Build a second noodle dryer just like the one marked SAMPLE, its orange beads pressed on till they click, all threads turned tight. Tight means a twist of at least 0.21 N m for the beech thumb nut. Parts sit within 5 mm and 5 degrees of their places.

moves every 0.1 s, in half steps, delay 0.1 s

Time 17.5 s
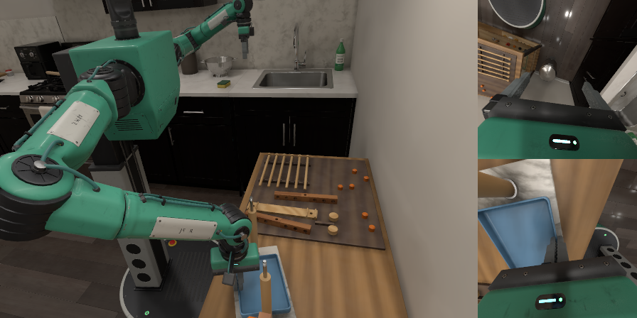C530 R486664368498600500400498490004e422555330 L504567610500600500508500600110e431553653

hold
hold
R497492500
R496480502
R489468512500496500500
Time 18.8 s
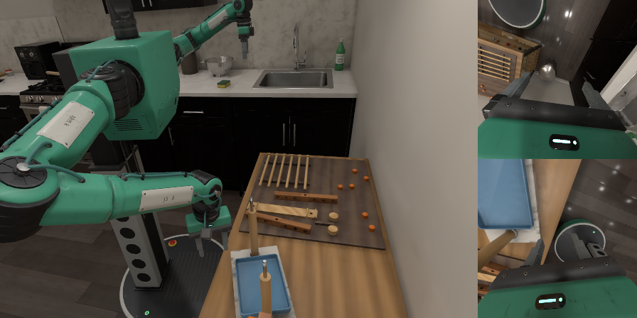C530 R467654396499600500405499469056e422556330 L503567611500600500508500600110e431553653

R484502614500462500500
R518502609501458499500
R550500598501456499500
R577500582500456500500
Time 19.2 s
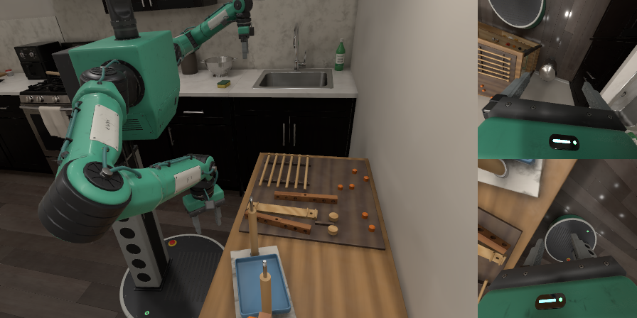C530 R467655419500600500418500443056e450564338 L504567611500600500508500600110e431553653

R596500569500456500500
R607500558501460501500
R615498546501462499500
R618500536501462499500e573482557
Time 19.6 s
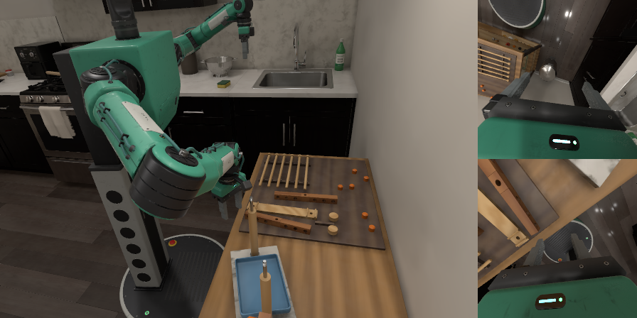C530 R485655431499600499436499423056e468564348 L504567611500600500508500600110e431553653

R621500530501464499500e566480556
R618500524500468500500
R609498522500472500500
R592498517500476497500
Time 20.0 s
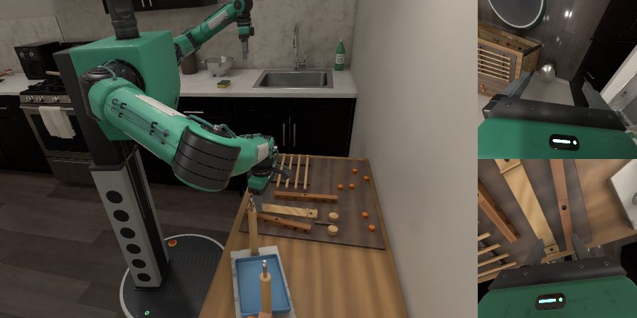C530 R510656438499600500458499409056e482561360 L504567611500600500508500600110e431553653

R570498511500482497500
R541500505501488499500
hold
R501498499
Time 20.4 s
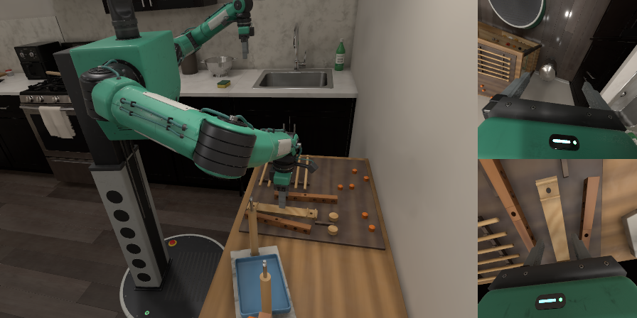C530 R526656441499600500472499404056e488561367 L504567611500600500508500600110e431554653

hold
hold
hold
hold
hold
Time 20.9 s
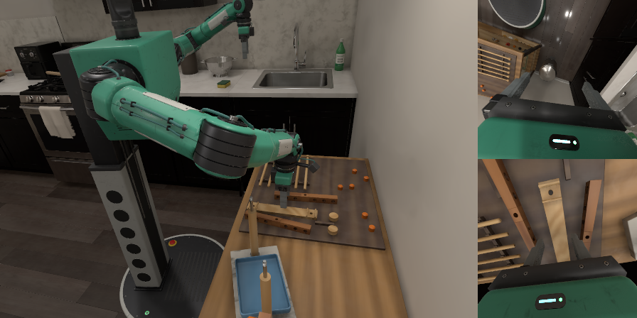C530 R527656441499600500472500404056e488561367 L504567611500600500508500600110e431554653

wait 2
R498514496
R498530496
R496542496
R496546496e508520515
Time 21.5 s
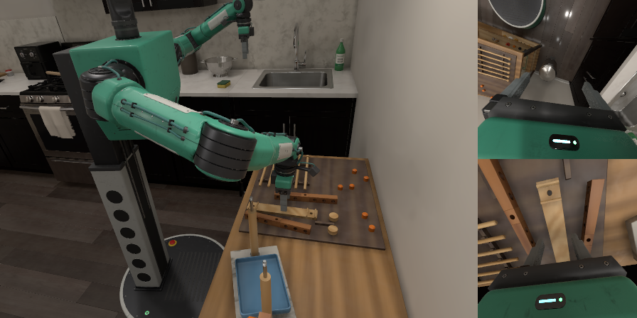C530 R526661441499600500472500404056e488564368 L504567611500600500508500600110e431554653

R498538496e506514511
R497524497e505514510
R497510497e500510503
hold
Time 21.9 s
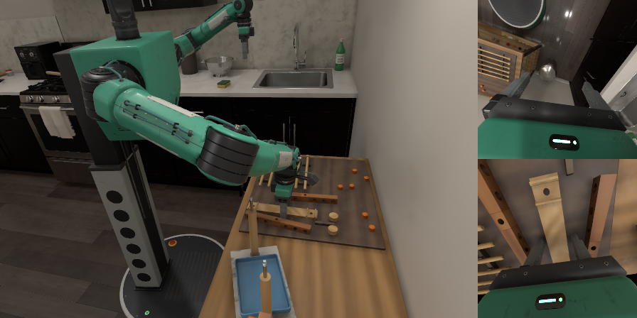C530 R526667440499600500472500404056e489566369 L504567611500600500508500600110e431554653

R499498499
R499500499500500500460
R499500499500500500460
R499498499500500500460
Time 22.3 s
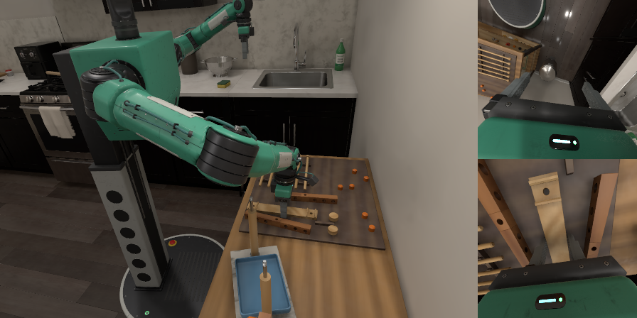C530 R526668440499600500472500404039e489567369 L504567611500600500508500600110e431554653

R499498499500500500490
R499498499500500500490
R497498497500500500490
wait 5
R499484499
R497468495500502500500
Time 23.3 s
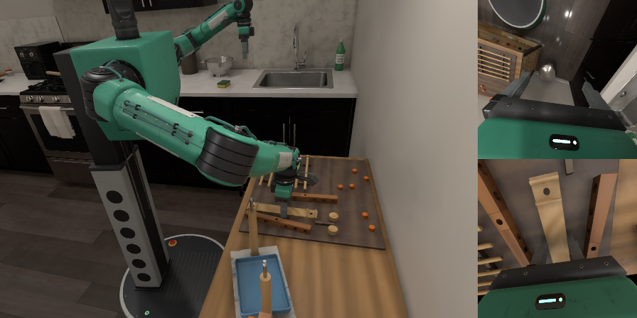C530 R526667440499600500472499404039e489566369 L504567611500600500508500600110e431554653

R493450483500508500500
R487438470500514500500
R483424450500520500500
R478416435500528500500e450450439
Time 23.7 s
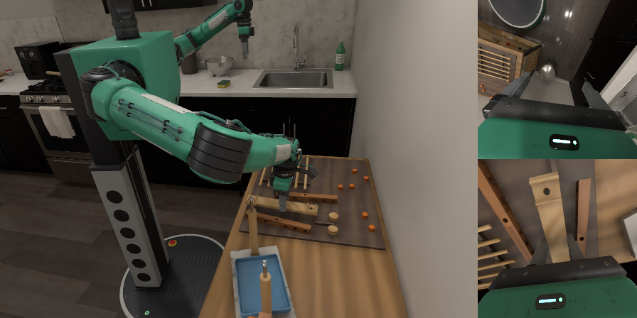C530 R525656436500600500465499406039e486562364 L504567611500600500508500600110e431554653

R474412426500532500500e438450434
R471410421500534500500e430454435
R471408418499536501500e424458438 Le503492500
R473408419499536501500e419460441
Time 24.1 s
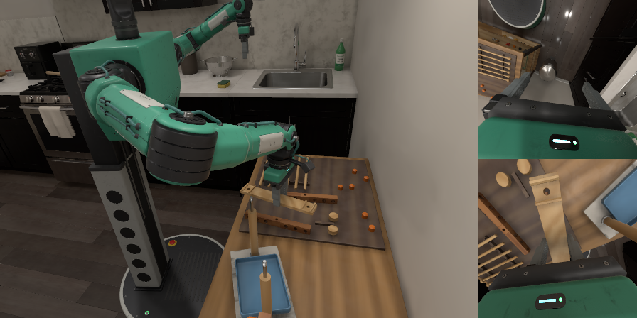C530 R519636419500600500441500419039e468549347 L504567611500600500508500600110e431554653

R473408419500536500500e418466451
R471410418501536501500e414474453
R471412415501538501500e410480457
R471418412499540501500
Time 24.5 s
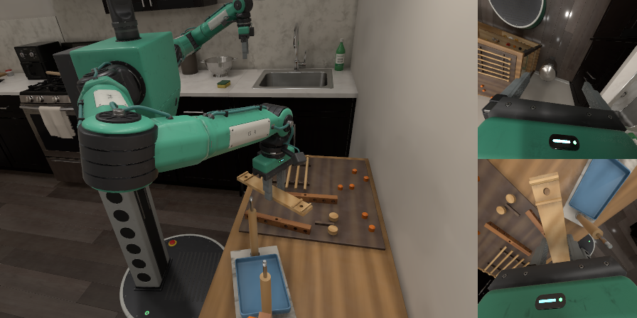C530 R513616402500600501422500437039e449543337 L504567611501600500508500600110e431553653

R466434406499542501500
R466446400499544501500
R464468393500548500500
R464484396500548500500
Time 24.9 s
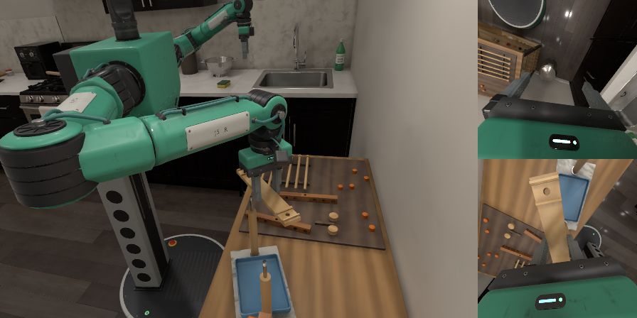C530 R507606385500600500408500461039e434544332 L504567611500600500508500600110e431554653

R469498408500542500500
R476510428499532501500
R485516454499520501500
R492514476500510500500
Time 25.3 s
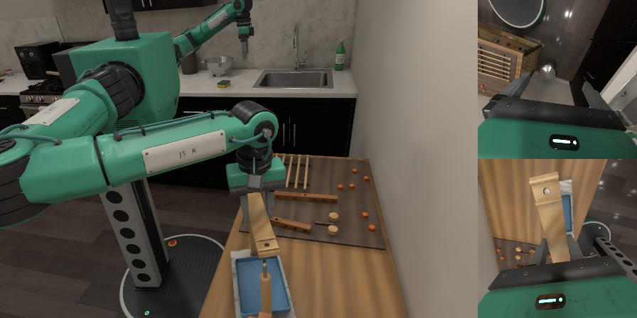C530 R501607366499600500401499489039e417549329 L503567610500600500508500600110e431554653

R495508493
R496502499
hold
hold
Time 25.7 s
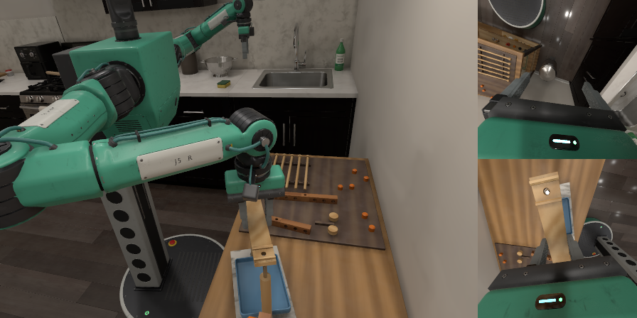C530 R501609365499600501400499490039e416549329 L504567610500600500508500600110e431554653

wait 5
R499502501500500497500
R499508501501500496500
R499512501502500494500
R499514499502500494500
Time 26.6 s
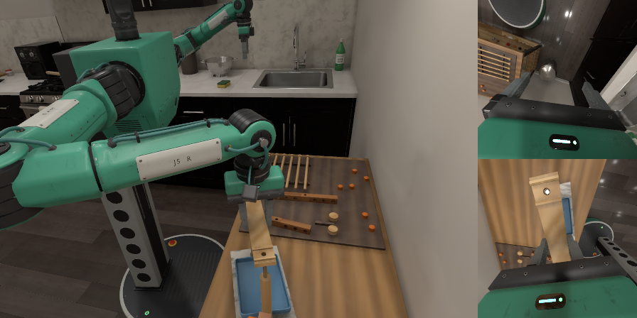C530 R501610366501600501400501490039e414549329 L504567610500600500508500600110e431554653

R499516499501500496500
R499518501
R499516501501500499500
R497514500
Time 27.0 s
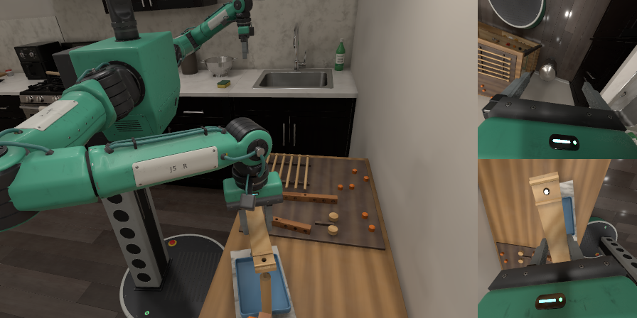C530 R501614366504600502401504490039e414550329 L504567610500600500508500600110e431554653

R499510499
R497506500
R497502500
hold
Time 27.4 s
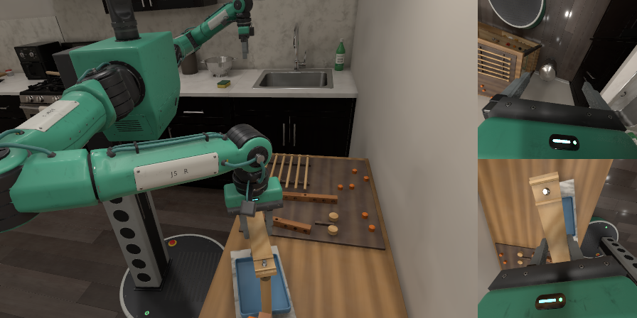C530 R501616366504600502401504490039e414550329 L504567610500600500508500600110e431554653

hold
hold
R497506500499500501500
R497512500497500503500
R497518500499500504500e517492502
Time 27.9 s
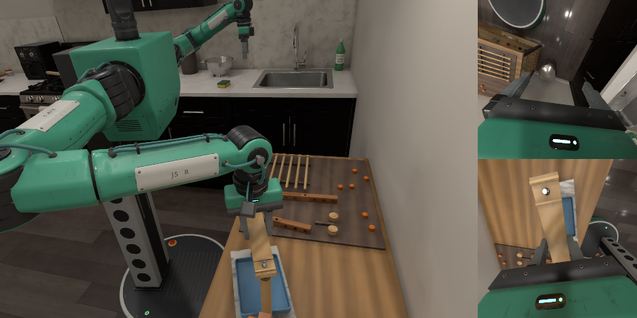C530 R501617366503600502401504490039e414550329 L504567610500600500508500600110e431554653

R499522499498500506500
R499522499
R499518501499500501500
R499510501499500501500
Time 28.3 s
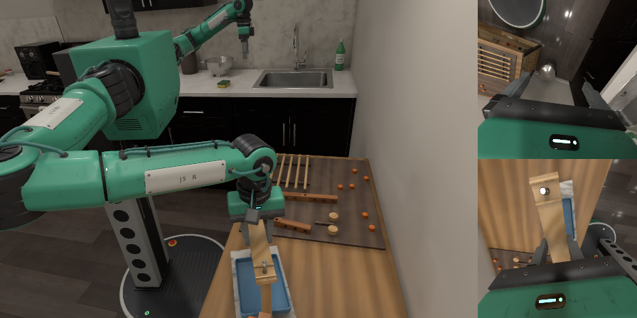C530 R501622365500600500400500490039e417549329 L504567610500600500508500600110e431553653

R499504501
R497502500
hold
hold
R499502499500500500515
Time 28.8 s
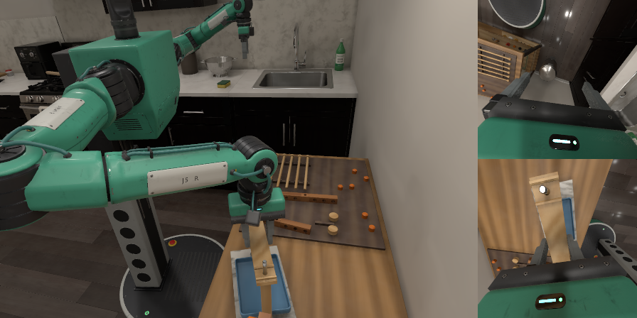C530 R501623366499600500400499490039e418549329 L504567610500600500508500600110e431553653

hold
hold
hold
R497490500
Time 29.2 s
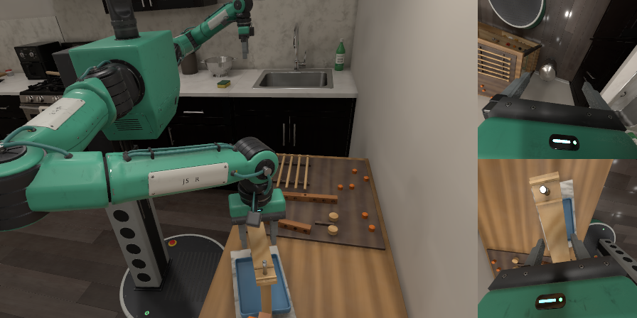C530 R501623365499600500400499490054e418549329 L504567610500600500508500600110e431553653

R497478503500498500500
R501464517500492500500
R506456535500484500500
R515454561500470500482
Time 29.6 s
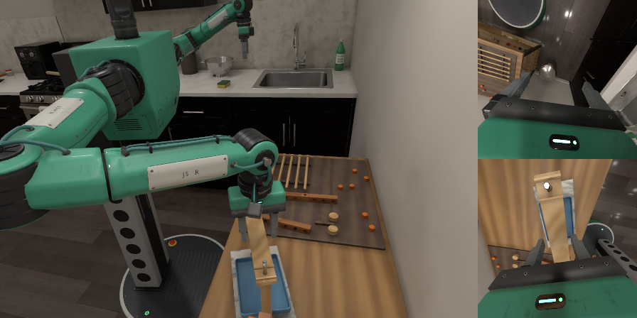C530 R502618368499600500401499487054e418549329 L503567610500600500508500600110e431553653

R522456587500458500500e567476512
R526464609500448500500e589472517
R528476616500444500500e601472525
R525502613500446500500e601478531
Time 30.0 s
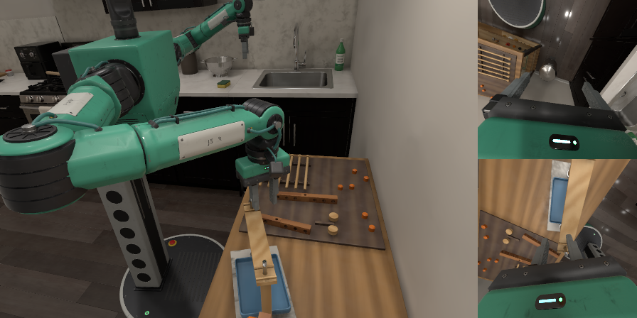C530 R508610390499600500413499451036e436543333 L504567611500600500508500600110e431553653

R523532603500450500500
R521562588501456501500
R519588575503460500500
R517606566501466499500
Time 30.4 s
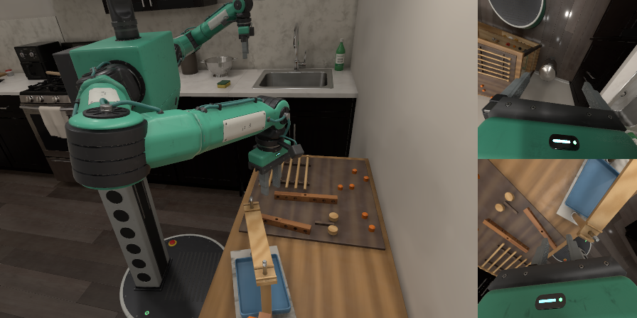C530 R512619407499600499431499428036e452543338 L504567611500600500508500600110e431553653

R513614560501470499500e578540545
R513612554501472499500e571540547 Le500496500
R511608550501474499500e564544546
R508590542501478499500
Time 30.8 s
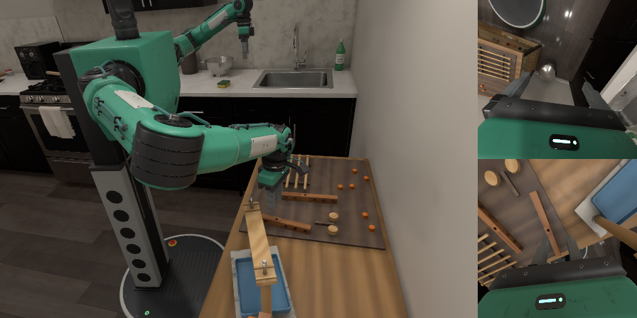C530 R516645421499600500451499413036e471553350 L504567611501600500508500600110e431554653

R506570532501482499500
R505542518501490499500
R500518506
hold
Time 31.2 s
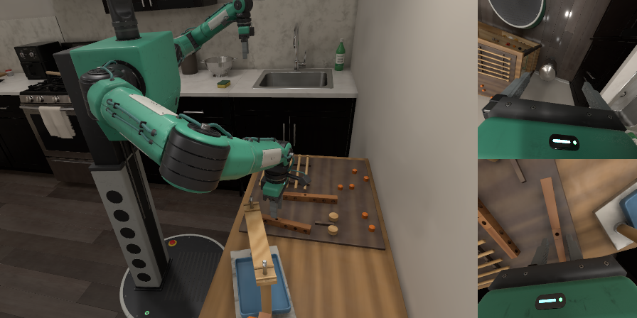C530 R518655426499600500459499409036e477558354 L504567611500600500508500600110e431554653

hold
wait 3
R498498496
hold
hold
